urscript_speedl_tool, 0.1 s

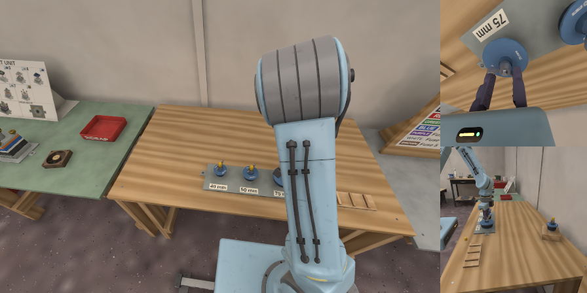R 234 565 382, 0 100 0, -91 0 41, 32. Base. Camera 653, 0 76 66, 100 0 0

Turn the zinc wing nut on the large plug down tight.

speedl(in_tool([-0.029, -0.011, 0.001, 0.02, -0.03, 2.11]), a=5)
rq_move(142)
set_base([0.000, 0.000, 0.00])
